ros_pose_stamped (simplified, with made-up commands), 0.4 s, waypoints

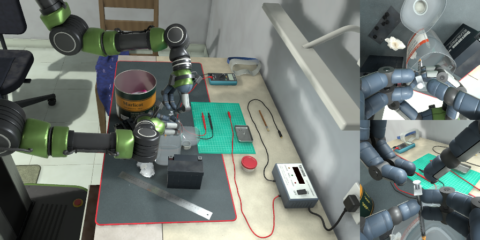R 574 58 162, 56 72 -41, 79 -61 0, 0, tips 0 -9 128, 12 8 130, -12 8 130. L 579 63 191, -16 -23 -96, 54 -84 11, 14, tips 0 16 129, 12 -15 130, -12 -15 130. Base. Camera 555 -709 862, 5 74 -67, 100 0 7
right_pose: {position: {x: 0.5742, y: 0.0579, z: 0.1616}, orientation: {x: -0.752, y: -0.371, z: -0.489, w: 0.241}}
right_gripper: {position: 0.0000}
right_thumb: {thumb_x: 0.0000, thumb_y: -0.0088, thumb_z: 0.1276}
right_index: {index_x: 0.0115, index_y: 0.0083, index_z: 0.1298}
right_middle: {middle_x: -0.0115, middle_y: 0.0080, middle_z: 0.1301}
left_pose: {position: {x: 0.5789, y: 0.0627, z: 0.1914}, orientation: {x: 0.952, y: 0.272, z: -0.111, w: 0.089}}
left_gripper: {position: 0.0141}
left_thumb: {thumb_x: 0.0000, thumb_y: 0.0163, thumb_z: 0.1293}
left_index: {index_x: 0.0115, index_y: -0.0149, index_z: 0.1302}
left_middle: {middle_x: -0.0115, middle_y: -0.0149, middle_z: 0.1302}
base: {forward: 0.0000, left: 0.0000, turn_left: 0.000}

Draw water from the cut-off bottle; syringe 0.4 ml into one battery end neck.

right_pose: {position: {x: 0.5740, y: 0.0578, z: 0.1615}, orientation: {x: -0.752, y: -0.371, z: -0.488, w: 0.240}}
right_thumb: {thumb_x: 0.0000, thumb_y: 0.0005, thumb_z: 0.1221}
right_index: {index_x: 0.0115, index_y: -0.0014, index_z: 0.1233}
right_middle: {middle_x: -0.0115, middle_y: -0.0017, middle_z: 0.1242}
left_pose: {position: {x: 0.5795, y: 0.0623, z: 0.1891}, orientation: {x: 0.952, y: 0.272, z: -0.111, w: 0.089}}
left_gripper: {position: 0.0145}
left_thumb: {thumb_x: 0.0000, thumb_y: 0.0166, thumb_z: 0.1294}
left_index: {index_x: 0.0115, index_y: -0.0151, index_z: 0.1303}
left_middle: {middle_x: -0.0115, middle_y: -0.0151, middle_z: 0.1303}
base: {forward: 0.0001, left: 0.0000, turn_left: 0.000}
